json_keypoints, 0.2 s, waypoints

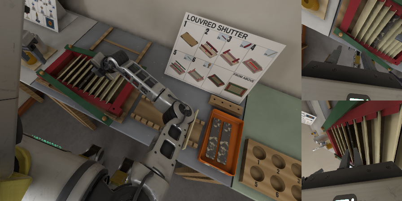R 450 137 947, 8 71 -70, -7 -70 -71, 13. L 354 322 1043, 0 0 -100, 16 -99 0, 60. Base. Camera 127 -220 1486, 45 11 -89, 34 -94 6
{"right": {"points": [440.4, 52.2, 1031.3, 450.8, 148.4, 958.4, 448.4, 125.5, 935.1]}, "left": {"points": [353.6, 322.4, 1162.7, 360.2, 282.7, 1042.8, 347.3, 361.4, 1042.6]}, "base": [0.0, 0.0, 0.000]}

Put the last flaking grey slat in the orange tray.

{"right": {"points": [440.3, 57.0, 1024.0, 451.3, 152.5, 950.3, 448.8, 129.4, 927.3]}, "left": {"points": [354.1, 321.6, 1162.5, 359.9, 282.2, 1042.5, 347.7, 361.0, 1042.5]}, "base": [0.5, -0.1, 0.000]}
